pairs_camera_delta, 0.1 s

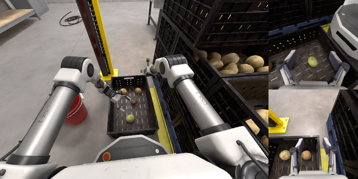R 108 -183 940, -7 -21 98, 100 -8 6, 60. L -55 123 741, 75 60 27, -38 73 -56, 96. Camera 945, 0 -61 -79

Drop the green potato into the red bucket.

R: position x=-1 y=+13 z=+17 | L: position x=+0 y=+12 z=+17
